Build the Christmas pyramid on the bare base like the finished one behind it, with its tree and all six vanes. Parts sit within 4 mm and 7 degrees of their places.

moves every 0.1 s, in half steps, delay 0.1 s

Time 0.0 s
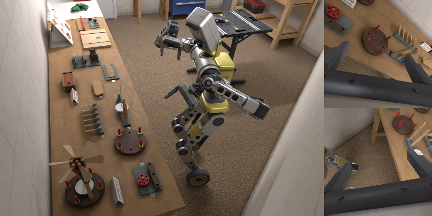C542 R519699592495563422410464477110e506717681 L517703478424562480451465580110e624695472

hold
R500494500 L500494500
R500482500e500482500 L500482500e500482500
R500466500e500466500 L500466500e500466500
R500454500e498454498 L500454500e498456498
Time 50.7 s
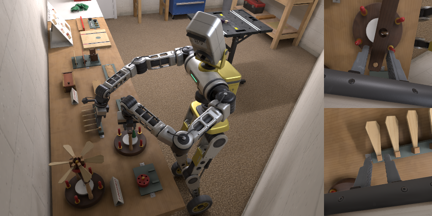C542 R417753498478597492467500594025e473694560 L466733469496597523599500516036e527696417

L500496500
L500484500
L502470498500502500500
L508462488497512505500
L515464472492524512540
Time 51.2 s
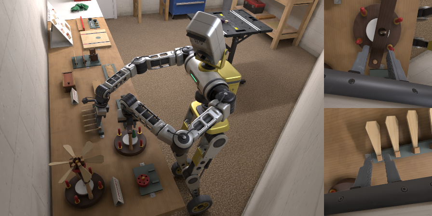C542 R417753498478597492467500594025e473694560 L467727468496597523599501512036e527694417

L529486445486544519540
L543514423481560525538e564494443
L549534412475568526500
L548544408472572524500
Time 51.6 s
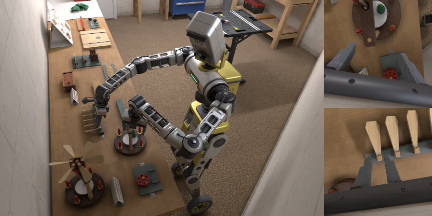C542 R417753497478597492467500594025e473694559 L475728454486598512594517472085e539693406

L544554409472570520500
L538564410469566517500
L533572413468564515500
L529576414470562513500
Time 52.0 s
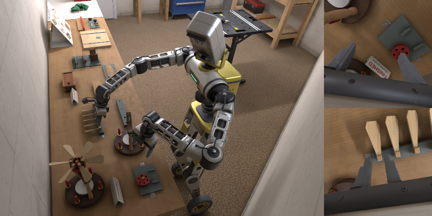C542 R417753498478597492467500594025e473694559 L484742435476597500566516426085e559695398

L528576418470556511500
L525570425471550508500
L517550445477538507500
L511532465484524503500
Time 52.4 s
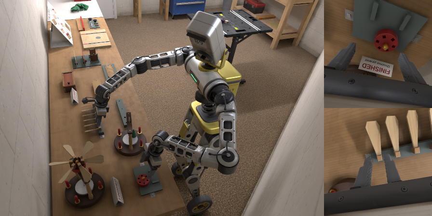C542 R417753498478597492467500594025e473694559 L489755420469595491537503407085e570696395

L505516485492512502500
L501504494
hold
hold
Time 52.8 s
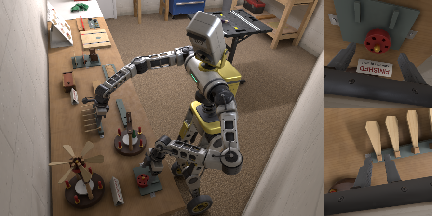C542 R417753498478597492467500594025e473694559 L490758417467594489529499404085e574696395

L494514499
L489530498
L487544499
L485546495502500500500e479514507
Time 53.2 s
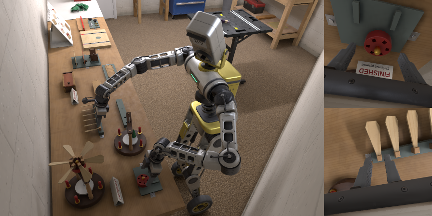C542 R417753498478597492467500594025e473694559 L488763417467594489529499404085e572698396

L487538497e484506503
L491524498e490504502
L496514499e493508504
L498508498
